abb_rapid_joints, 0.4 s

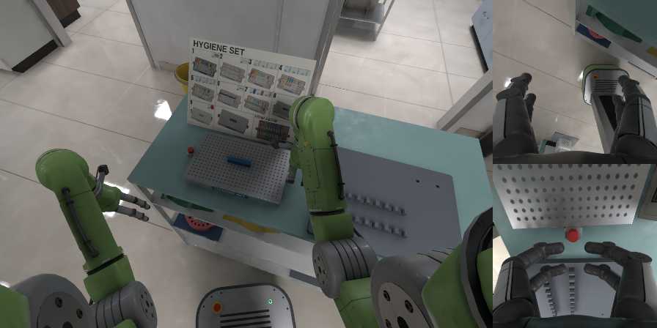R joints -2 -27 80 63 109 154 137, 451 -206 932, 0 -9 -100, 92 -39 3, 26, tips 19 -21 130, 18 21 130, -18 21 131, -18 -21 131. L joints 25 -32 69 79 67 -156 133, 381 335 903, 0 0 -100, 0 -100 0, 126, tips 18 74 147, 18 -74 147, -18 -74 147, -18 74 147. Torso joints 724. Base. Head -6 57. Camera 102 -6 1557, 54 -5 -84, -10 -100 0
T_ROB_R: MoveAbsJ [-2.2,-27.4,79.9,62.5,108.9,154.0,137.3], vmax, fine, tool0;
T_ROB_R: g_MoveTo 26.2;
T_ROB_R: Set_thumb [18.7,-21.2,130.4];
T_ROB_R: Set_index [18.4,21.0,130.3];
T_ROB_R: Set_middle [-18.4,21.0,130.5];
T_ROB_R: Set_ring [-18.4,-21.0,130.8];
T_ROB_L: MoveAbsJ [24.5,-32.5,69.1,79.3,67.2,-156.3,132.6], vmax, fine, tool0;
T_ROB_L: g_MoveTo 126.1;
T_ROB_L: Set_thumb [18.4,74.0,146.6];
T_ROB_L: Set_index [18.4,-74.1,146.5];
T_ROB_L: Set_middle [-18.4,-74.1,146.5];
T_ROB_L: Set_ring [-18.4,74.1,146.5];
Set_torso [723.7];
Set_base [0.0,0.0,0.0];
Set_head [-5.6,57.3];

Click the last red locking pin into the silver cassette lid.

T_ROB_R: MoveAbsJ [6.1,-25.2,90.1,52.1,105.2,158.2,125.1], vmax, fine, tool0;
T_ROB_R: g_MoveTo 62.0;
T_ROB_R: Set_thumb [18.7,-39.5,142.0];
T_ROB_R: Set_index [18.4,40.1,143.0];
T_ROB_R: Set_middle [-18.4,38.6,142.2];
T_ROB_R: Set_ring [-18.4,-38.6,142.4];
Set_base [0.0,0.1,0.0];
